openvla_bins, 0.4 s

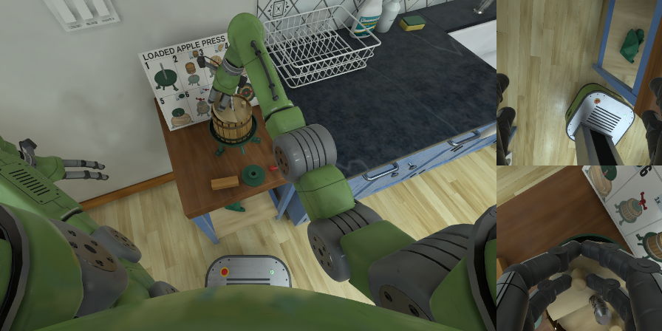R -104 -210 717, -40 36 84, 14 -88 45, 0, tips 18 -4 146, 18 8 146, -18 13 147, -18 -15 147. L -484 53 620, 4 33 94, 87 -48 14, 126, tips 18 74 147, 18 -74 147, -18 -74 147, -18 74 147. Base. Head 0 62. Camera 1564, 0 -47 -88

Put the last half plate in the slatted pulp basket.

125 134 139 127 147 120 0 128 128 128 128 128 128 128 128 128 128 128 128 128 128 128 128 128 128 255 128 128 128 128 128 128 128 128 128 128 128 128 128 128 128 128 128
